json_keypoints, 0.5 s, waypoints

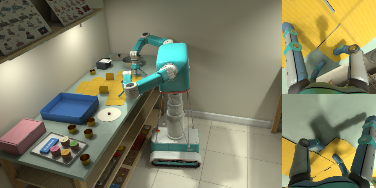R 374 -187 9, -1 12 -99, -2 99 12, 30, tips 0 -21 111, 96 0 109, 0 22 111, -96 0 109. L 367 190 11, 0 -12 -99, 3 -99 12, 30, tips 0 22 111, 95 0 109, 0 -21 111, -97 0 108. Base. Camera -29 1883 1084, 15 -84 -52, -99 -13 -8
{"right": {"points": [375.5, -201.9, 128.3, 374.9, -211.6, 6.1, 373.7, -162.4, 12.3], "thumb": [0.0, -21.3, 110.9], "index": [96.2, 0.0, 108.6], "middle": [0.0, 21.7, 111.1], "ring": [-96.0, 0.0, 108.8]}, "left": {"points": [366.3, 204.5, 130.4, 367.3, 165.5, 14.2, 366.0, 215.2, 8.3], "thumb": [0.0, 22.0, 111.1], "index": [95.4, 0.0, 109.3], "middle": [0.0, -21.5, 110.9], "ring": [-96.5, 0.0, 108.0]}, "base": [0.0, 0.0, 0.000]}

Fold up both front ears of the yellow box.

{"right": {"points": [377.8, -203.4, 117.4, 377.1, -213.2, -4.8, 375.9, -163.9, 1.4], "thumb": [0.0, -21.6, 110.9], "index": [96.2, 0.0, 108.9], "middle": [0.0, 21.3, 111.3], "ring": [-96.3, 0.0, 108.9]}, "left": {"points": [365.3, 202.3, 119.2, 366.3, 163.1, 3.0, 365.0, 213.2, -2.9], "index": [96.5, 0.0, 108.3], "middle": [0.0, -21.8, 111.2], "ring": [-96.2, 0.0, 107.6]}}
